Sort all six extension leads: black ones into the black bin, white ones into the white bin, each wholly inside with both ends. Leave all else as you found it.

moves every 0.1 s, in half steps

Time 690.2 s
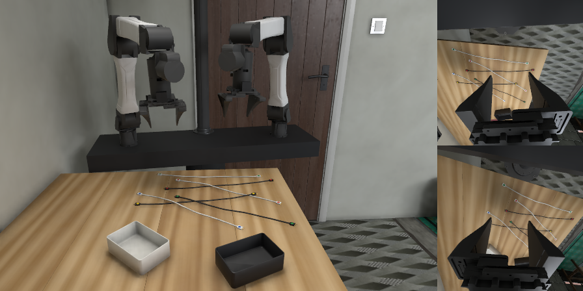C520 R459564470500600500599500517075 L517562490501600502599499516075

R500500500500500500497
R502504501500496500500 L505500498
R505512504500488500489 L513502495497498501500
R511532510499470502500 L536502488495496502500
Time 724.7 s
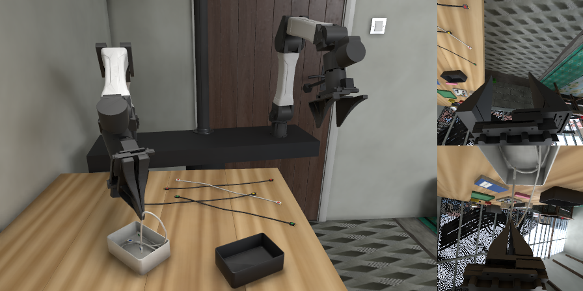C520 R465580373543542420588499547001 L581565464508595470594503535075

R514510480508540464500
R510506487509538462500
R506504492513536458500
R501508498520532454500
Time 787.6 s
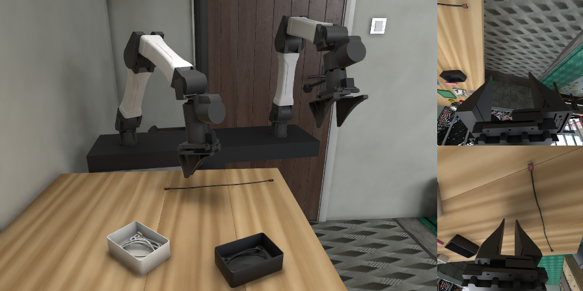C520 R480593446509598485535511593022 L581565464508595470594503535075

R510538582509426522500
R507536565508436519500
R505526546507452514500
R504522533506464510500
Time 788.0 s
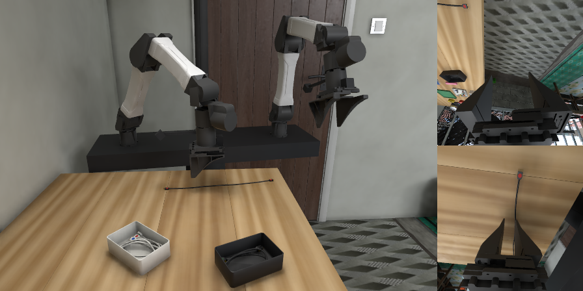C520 R482598457503600493499508600022 L581565464508595470594503535075

R504516520505478509500
R501512512504488506500
R498510508
hold
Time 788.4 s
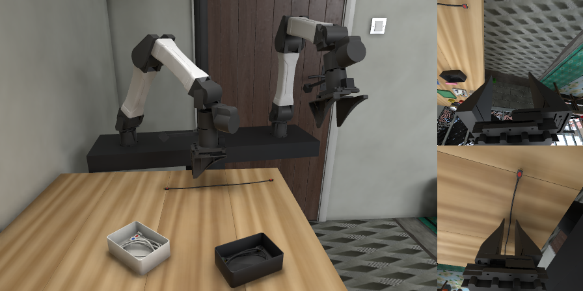C520 R483600460500600495486505599022 L581565464508595470594503535075

hold
R496518505
R496528505501496503500
R497540507501494503500
R497544505
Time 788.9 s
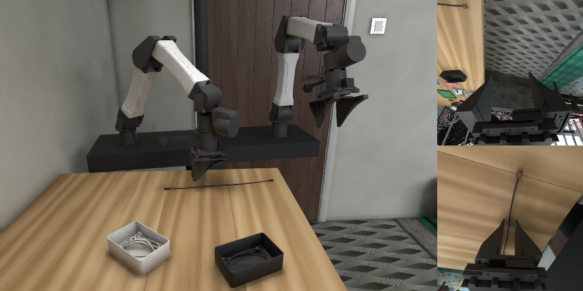C520 R482603461500600495485505599022 L581565464508595470594503535075

R498540504
R499534502
R500528500
R500526500501498503496
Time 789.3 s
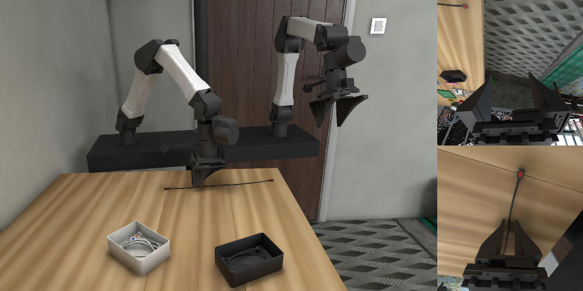C520 R482609461500600495484505599022 L581565464508595470594503535075

R499522502
R497522501
R498522499499498502482
hold
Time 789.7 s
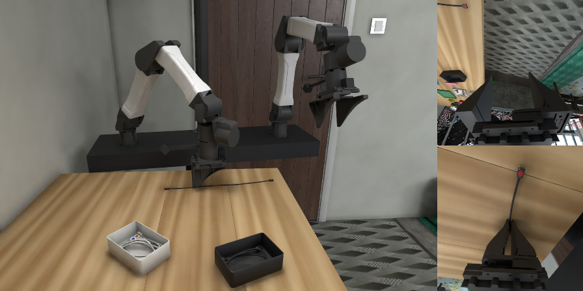C520 R482610461499600496484504599008 L581565464508595470594503535075

hold
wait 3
R500506496500498500500
R502486490501498498500
R509452485499498493500
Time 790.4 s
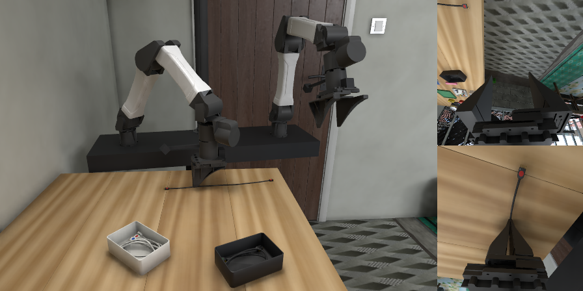C520 R482609461499600496483504598001 L581565464508595470594503535075

R517412477497498488500
R523380466495496482500
R526362459492494479500
R529358456492492474500
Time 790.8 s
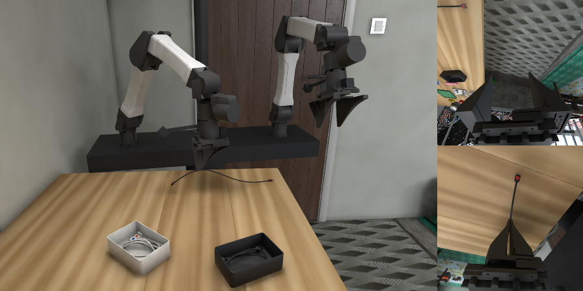C520 R485593456507600494481507598001 L581565464508595470594503535075

R533364458491490472500
R535372459490488471500
R533382458488486470500
R532392460484484468500
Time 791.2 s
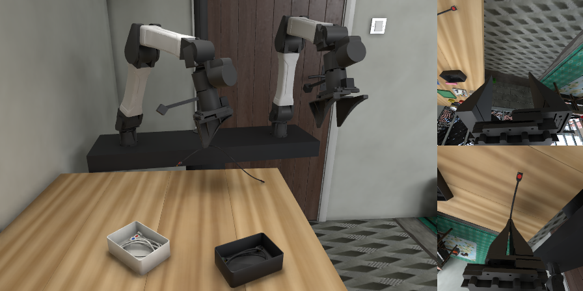C520 R491572449524596489477517596001 L581565464508595470594503535075

R530404461482482467500
R527418462480482466500
R525430456479482466500
R525436448476484467500
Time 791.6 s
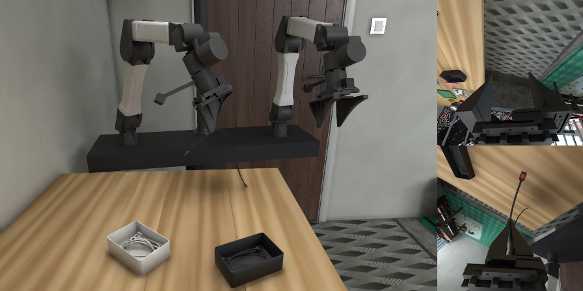C520 R497557441546587482471534590001 L581565464508595470594503535075

R521442441473484467500
R512450428472488471500
R502456410470490470500
R492456390468494474500
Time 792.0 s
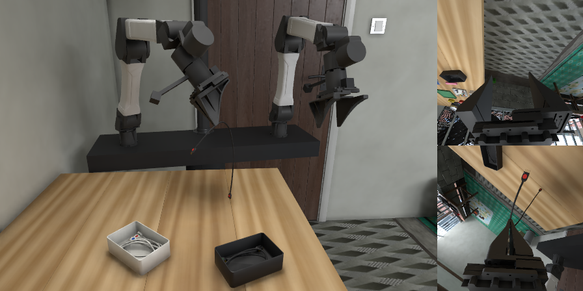C520 R499549427562574472473553580001 L581565464508595470594503535075

R486452374465496475500
R483452362463496476500
R486452352462496478500
R491460354460494481500
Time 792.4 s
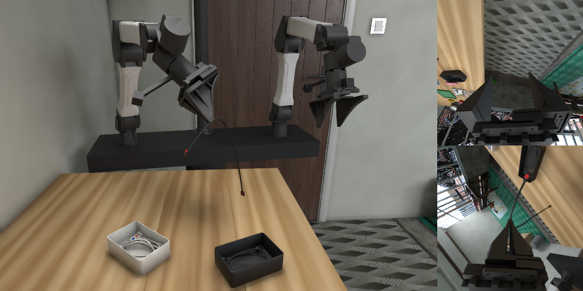C520 R496541404572557459480572566001 L581565464508595470594503535075

R500466365459492483500
R511472379459488485500
R517476393458488487500
R523478405459486489500
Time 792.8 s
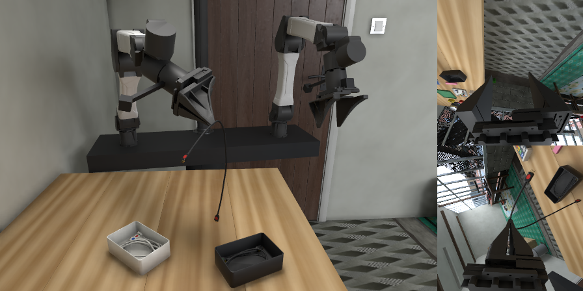C520 R497537386578542453483586548001 L581565464508595470594503535075

R525482414462486491500
R522486424466488493500
R519492436470490493500
R512498446476492495500
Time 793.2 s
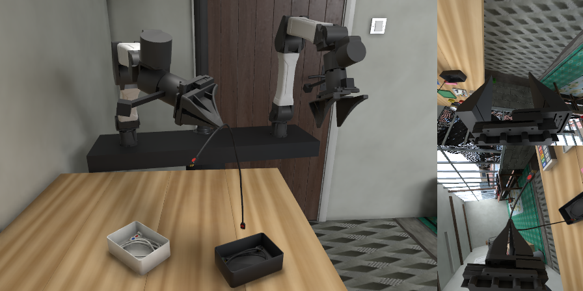C520 R501534372583526451485595526001 L581565464508595470594503535075

R509498453479494497500
R505500465486496498500
R502500477490496498500
R502500487494498499500
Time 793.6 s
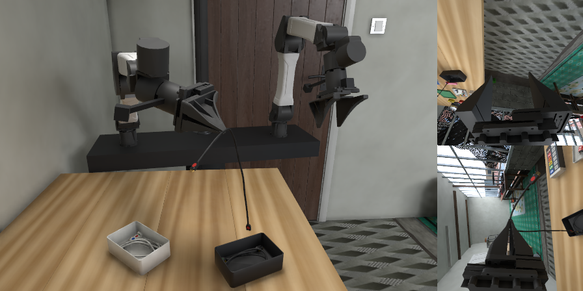C520 R502534366585521451486597518001 L581565464508595470594503535075

hold
hold
hold
hold
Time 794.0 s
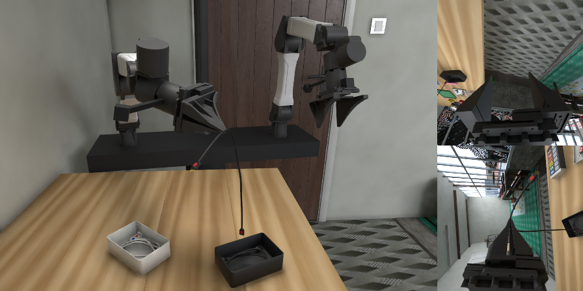C520 R502534366585521451486597517001 L581565464508595470594503535075

hold
hold
hold
hold
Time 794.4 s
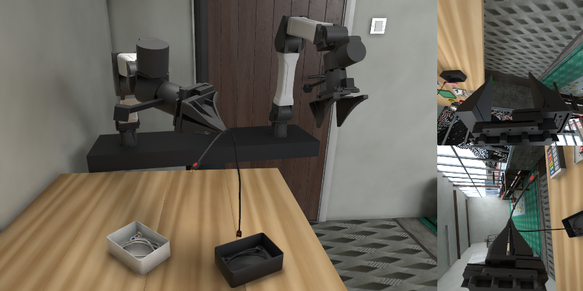C520 R502534366585521451486597517001 L581565464508595470594503535075

hold
hold
hold
hold
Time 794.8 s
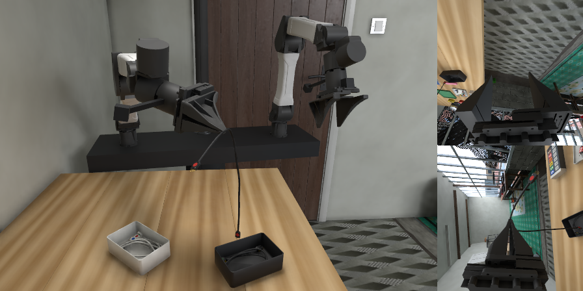C520 R502534366585521451486597517001 L581565464508595470594503535075

hold
hold
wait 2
R484512497505504503500
R469524496514508509500
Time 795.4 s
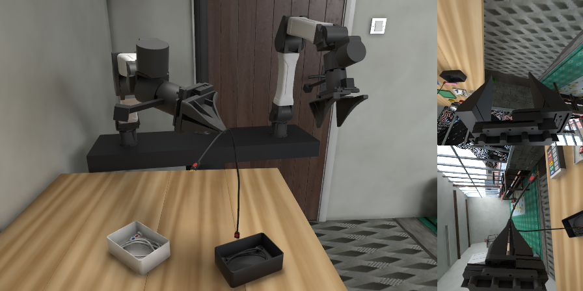C520 R502534366585521451486597517001 L581565464508595470594503535075

R455536505524512514500
R450540516530516516500
R454536527535516514500
R465534532539518507500
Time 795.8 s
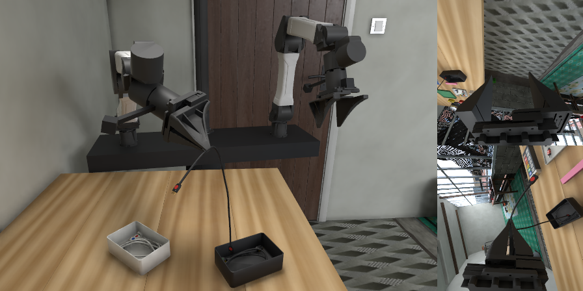C520 R496542367579535450480592533001 L581565464508595470594503535075

R482540538545518499500
R493544539551522491500
R511548543553522485500
R527544546551524482500
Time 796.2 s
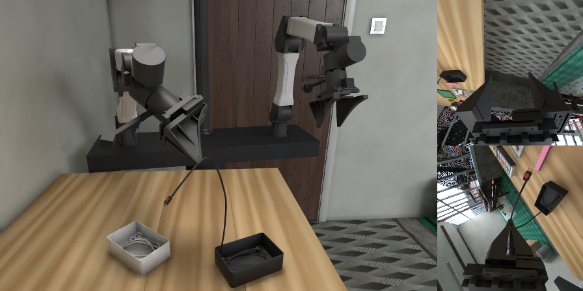C520 R493552374573550454488576563001 L581565464508595470594503535075

R540538541547524480500
R545542537544524481500
R545540530539522483500
R544542525533520487500
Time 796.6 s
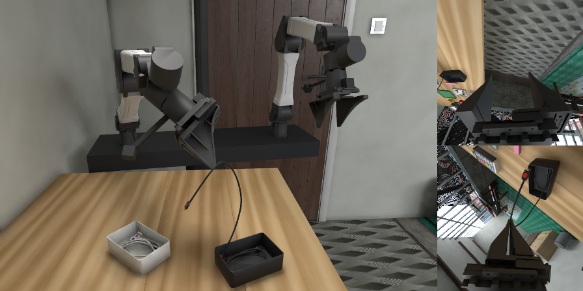C520 R499556380574552457504561580001 L581565464508595470594503535075

R538540522527516489500
R534538518519510492500
R527532513514502493500
R520532509509496495500
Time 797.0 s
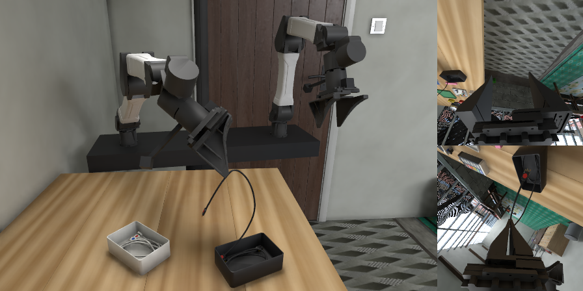C520 R506563384574554459515546587001 L581565464508595470594503535075

R518530504503492495500
R525530503498488495500
R524534500494486493500
R521532497493484492500
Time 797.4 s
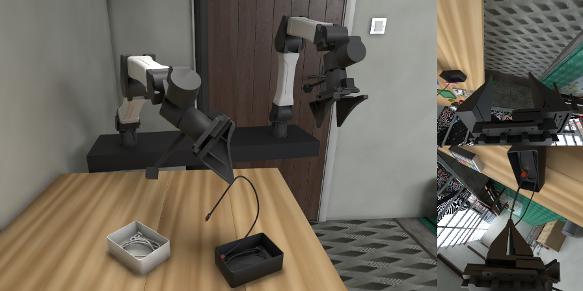C520 R508566384578551463512546588001 L581565464508595470594503535075

R528532498492486489500
R531528495493488488500
R532528489496494485500
R537532487501498483500
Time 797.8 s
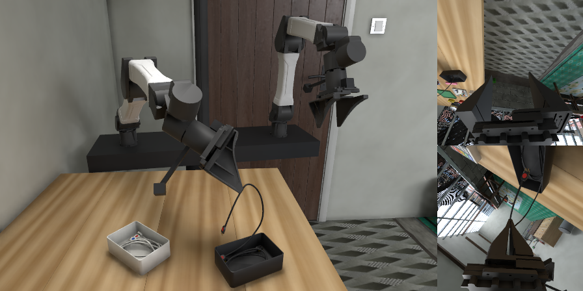C520 R513571383583544466509550586001 L581565464508595470594503535075

R541534488509504480500
R545536493516508481500
R552530498524514478500
R555522501529520476500
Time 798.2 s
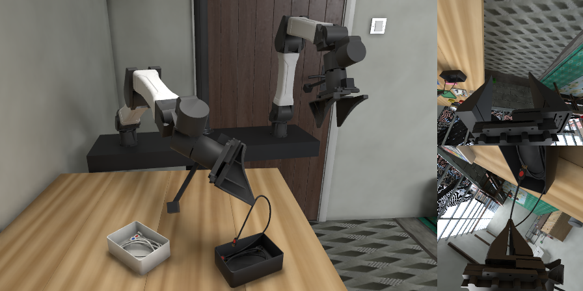C520 R519576381586537466517543589001 L581565464508595470594503535075

R554516503534526474500
R548512505539530474500
R540512508545534475500
R530512512550538475500
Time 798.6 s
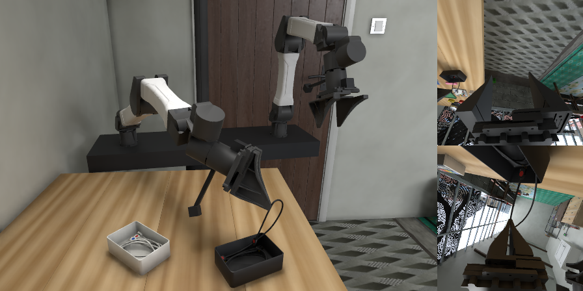C520 R528579383585533459538516591001 L581565464508595470594503535075

R518510513553540476500
R507508512555540477500
R497508512558536475500
R488506507559534473500
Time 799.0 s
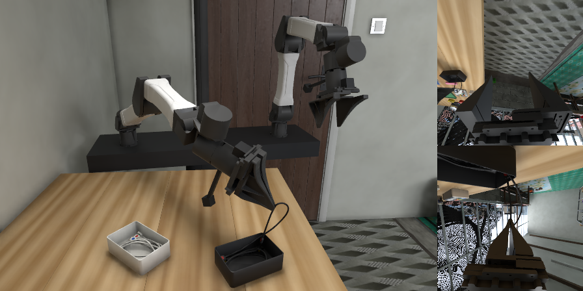C520 R529580384579536450559480579001 L581565464508595470594503535075

R484500506559528468500
R475498497558526466500
R462500487556526465500
R456502481554526466500
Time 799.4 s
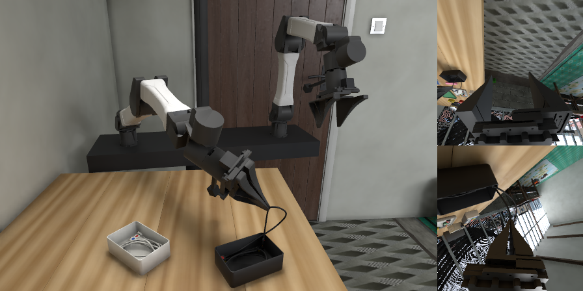C520 R526581384578538451562444555001 L581565464508595470594503535075

R453510478553528467500
R454516476552532469500
R455520479553532472500
R459526483551532476500
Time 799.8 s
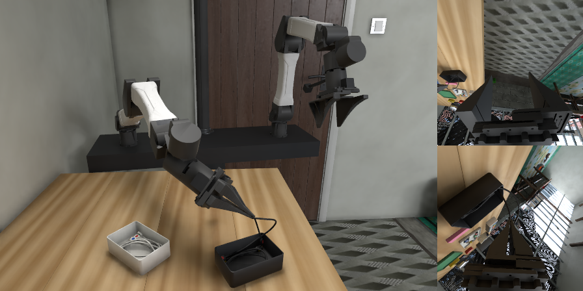C520 R518584380576540449557421522001 L581565464508595470594503535075

R463530485550532479500
R465538486552532483500
R469542490552532487500
R472546493553534490500
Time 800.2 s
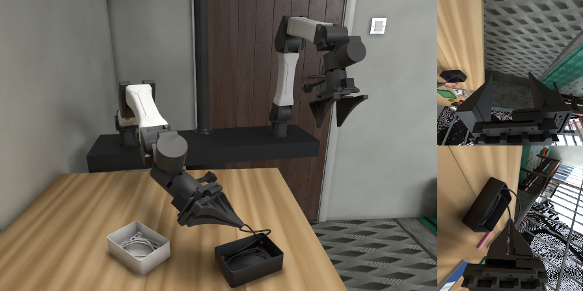C520 R512589378571547448548413487001 L581565464508595470594503535075

R478542496553534492500
R481536498552536493500
R485528499551538495500
R483524499547540498500
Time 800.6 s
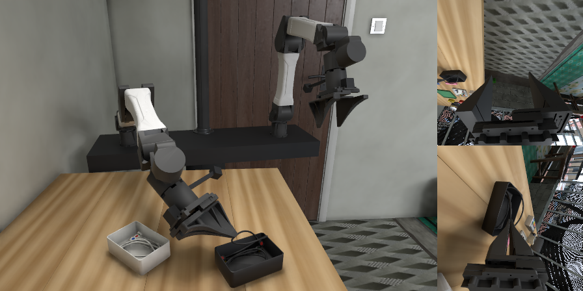C520 R510594378565558450540419457001 L581565464508595470594503535075

R485522495540542499500
R490522493534542498500
R495522491527540499500
R501518489521538499500
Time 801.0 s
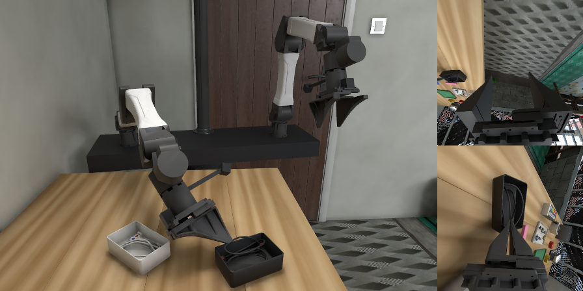C520 R507597377552570450522433429001 L581565464508595470594503535075

R501514489516534499500
R502512492512528499500
R501510494
hold
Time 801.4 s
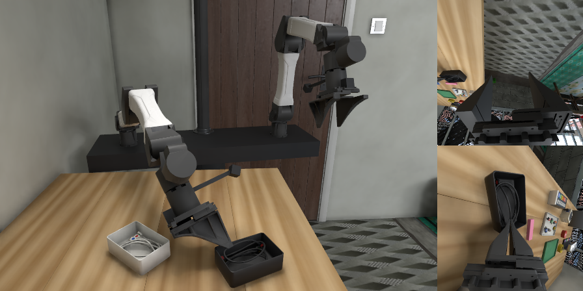C520 R507598375544573447510438422001 L581565464508595470594503535075

hold
hold
hold
hold
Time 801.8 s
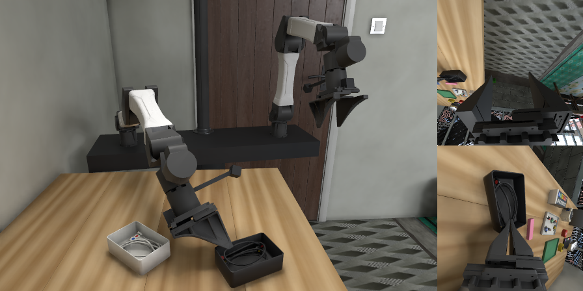C520 R507598375543573447509438422001 L581565464508595470594503535075

hold
hold
hold
hold
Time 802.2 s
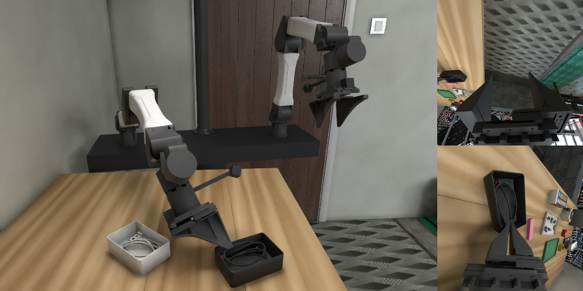C520 R507598375543573447509438422001 L581565464508595470594503535075

hold
hold
hold
hold
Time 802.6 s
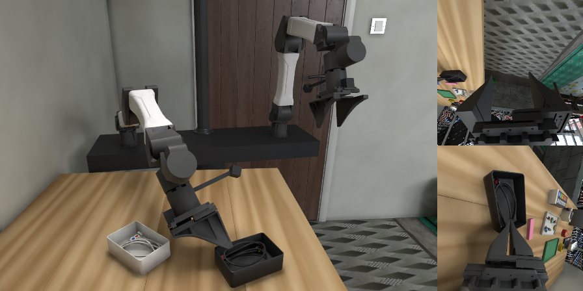C520 R507598375543573447509438422001 L581565464508595470594503535075

hold
hold
hold
R501508503502502501512
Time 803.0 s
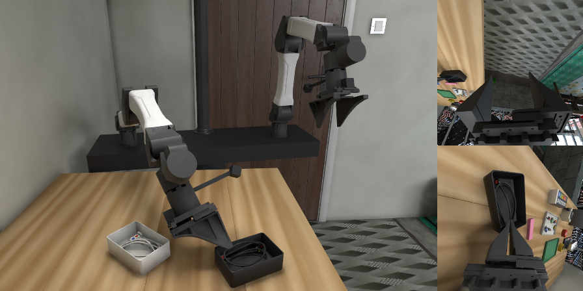C520 R507598375543573447509438422001 L581565464508595470594503535075

hold
hold
hold
hold
hold
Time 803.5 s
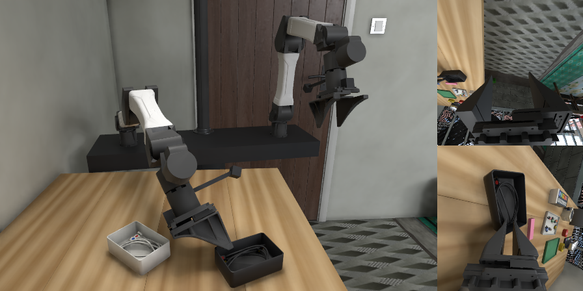C520 R507599375543573447508438422013 L581565464508595470594503535075

R494496508499496506500
R486484516498490513500
R480470524496482518500
R472452527494480522500
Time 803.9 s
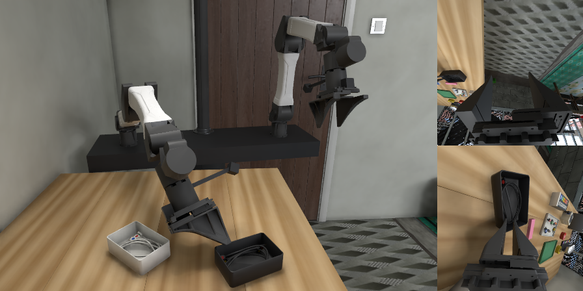C520 R505596377541575449518438423013 L581565464508595470594503535075

R464432529493484519500
R460414532494490513503
R457404539494492508500
R457400548494490508518
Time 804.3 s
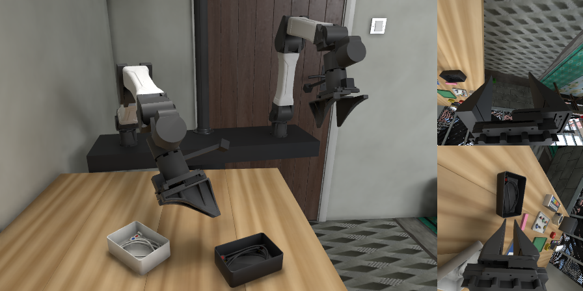C520 R498582383539577449528438427027 L581565464508595470594503535075

R454404565489480515500
R453408577486470520509
R454422578485468522500
R462436566487472518500
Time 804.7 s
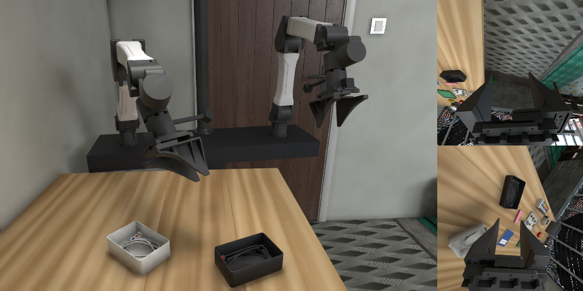C520 R491567395539577449546436438043 L581565464508595470594503535075

R474458545490480513500
R483474527494488508500
hold
hold
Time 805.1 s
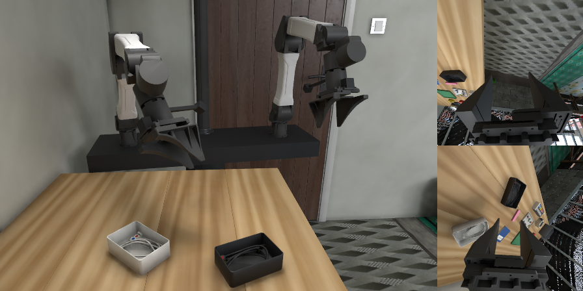C520 R489564399539577449553436444043 L581565464508595470594503535075

hold
hold
hold
hold
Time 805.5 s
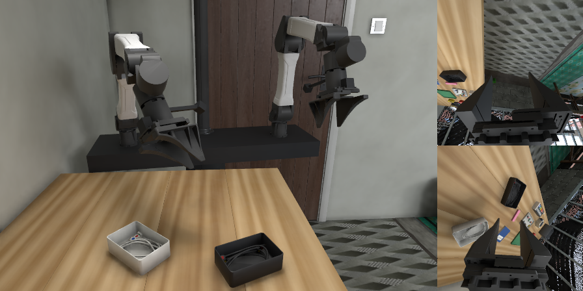C520 R489564399539577449553436444043 L581565464508595470594503535075

hold
hold
